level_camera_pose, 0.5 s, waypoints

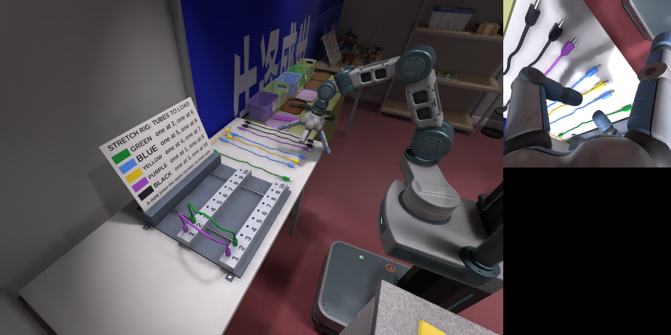R 247 623 897, -23 97 1, -46 -10 -88, 29, tips 0 -22 127, 124 0 138, 0 26 127, -124 0 138. Base. Camera 1515, 1 66 75, 100 -1 0
R562656474477597501454490412029t500500500i500500500m500500500r500500500 B500500500

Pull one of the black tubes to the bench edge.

R577664497486599507451500413026t500499501i500500499m500497501r501500500
